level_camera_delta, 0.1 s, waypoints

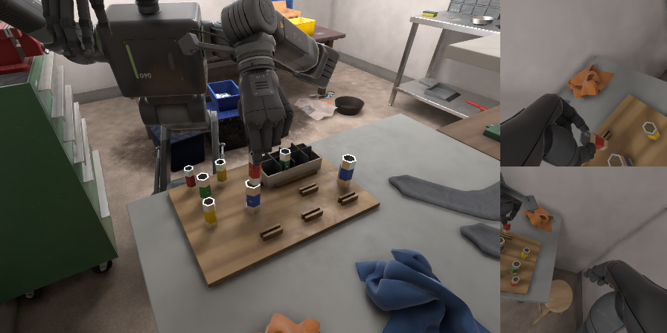R -284 130 556, 0 100 0, 8 0 -100, 96, tips 15 -12 123, 21 106 124, 4 106 125, -13 107 122, -28 104 102. L 5 287 401, 0 100 -1, -22 1 98, 7, tips 15 -30 124, 16 -60 125, 7 -44 64, -9 -41 57, -22 -41 51. Camera 467, -1 61 79, 100 2 0

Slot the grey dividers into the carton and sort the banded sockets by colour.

R500500500500500500500 L566504584501486500493t501489497i502510497m500500499r499498499l500500500
